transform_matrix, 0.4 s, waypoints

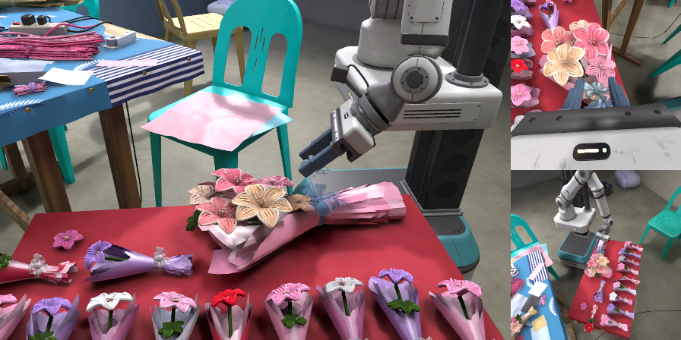R 319 401 148, 70 -12 -71, -16 -99 0, 41. Camera 443 1040 547, -4 -84 -54, -100 5 0
matrix: 0.700 -0.160 0.696 0.319 -0.110 -0.987 -0.116 0.401 0.705 0.004 -0.709 0.148; gripper: 0.041

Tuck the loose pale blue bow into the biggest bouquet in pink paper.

matrix: 0.701 -0.159 0.695 0.322 -0.110 -0.987 -0.116 0.402 0.705 0.005 -0.709 0.117; gripper: 0.040
